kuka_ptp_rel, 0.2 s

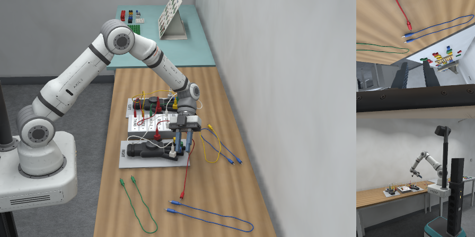R joints -12 43 97 -43 77 -16, 556 -46 160, -26 -73 -63, 83 -51 25, 28. Torso joints 503. Base. Camera 247 -1302 1051, 19 84 -51, 98 -22 1

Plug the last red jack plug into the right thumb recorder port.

PTP_REL {A1 2.09, A2 7.36, A3 -4.68, A4 0.01, A5 1.78, A6 -10.04}
